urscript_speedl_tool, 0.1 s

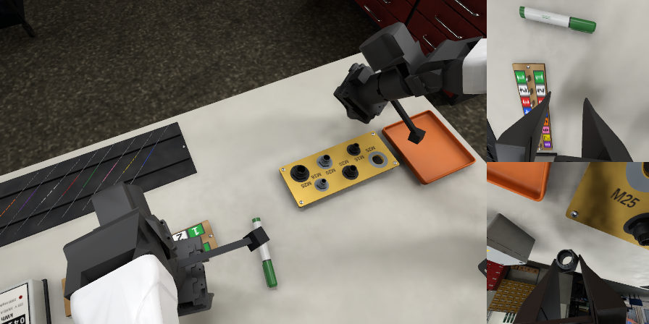R 248 560 433, -31 82 48, -57 25 -79, 33. L -72 510 63, 1 100 1, 20 1 -98, 51. Camera 612, -2 88 47, 100 3 0

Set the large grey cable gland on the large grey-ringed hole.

speedl(in_tool([0.051, 0.052, -0.055, 0.10, 0.36, -1.20]), a=5) # right
rq_move(175) # right
speedl(in_tool([0.000, 0.000, 0.000, 0.00, 0.00, 0.00]), a=5) # left
rq_move(82) # left
